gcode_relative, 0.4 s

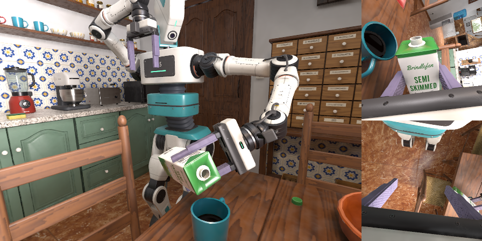R 300 57 422, 0 0 -100, 0 100 0, 128. L 518 401 134, 67 -63 -39, 17 -38 91, 67. Camera 855 641 338, -80 -57 -19, -58 81 -2

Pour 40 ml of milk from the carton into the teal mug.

T2 G91 G1 X-0.5 Y-2.3 Z0.4 A-2.1 B1.1 C-0.1 S58.6
